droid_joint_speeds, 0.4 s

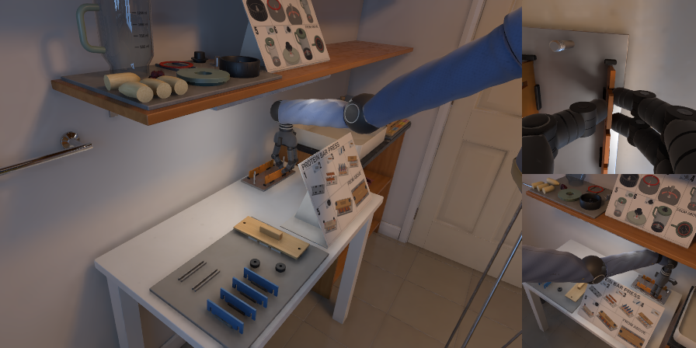R joints 44 26 34 31 51 -81 109, 742 -839 50, -5 6 -100, -94 33 7, 0, tips 0 -11 176, 15 11 178, -15 11 178. Torso joints 931. Base. Camera 443 531 732, 25 -85 -46, -95 -31 6

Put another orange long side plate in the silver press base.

[-0.03, 0.00, -0.08, 0.10, 0.06, -0.11, -0.03, 1.00, 0.000, 0.000, 0.000, 0.000, 0.000, 0.000, 0.000, 0.000, 0.000, -0.002, 0.000, 0.000, 0.000]
